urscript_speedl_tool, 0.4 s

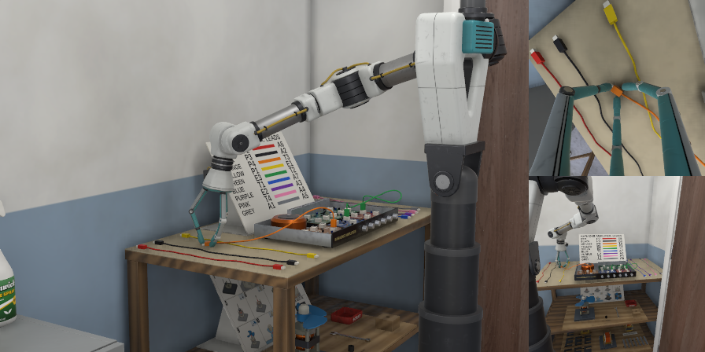R -154 491 2097, -18 98 -1, 98 18 -1, 23, tips 0 -18 200, 16 9 199, -15 9 200. Base. Camera 1345, 0 15 99, 100 0 0

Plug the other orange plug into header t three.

speedl(in_tool([0.000, 0.002, 0.001, -0.10, 0.00, 0.00]), a=5)
rq_move(221)
set_thumb([0.000, 0.000, 0.000])
set_index([0.000, 0.000, 0.000])
set_middle([0.000, 0.000, 0.000])
set_base([0.000, 0.000, 0.000])
